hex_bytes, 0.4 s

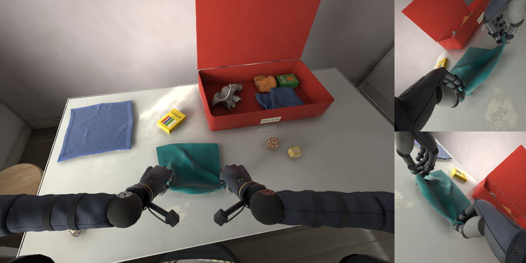R 93 612 226, -4 99 13, -38 -13 92, 0, tips 15 41 124, 22 51 126, 3 47 125, -13 47 122, -27 49 109. L -101 611 222, 3 99 13, -34 13 -93, 0, tips 16 -44 122, 22 -60 126, 4 -53 123, -13 -52 122, -28 -54 109. Base. Head 0 54. Camera 666, 0 81 59, 100 0 0

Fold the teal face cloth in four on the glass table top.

8AB63C8998747DB79EFFF8008008008008008008008008008008008008008008008AD9C68957947E3864FFF800800800800800800800800800800800800800800800800800800800800
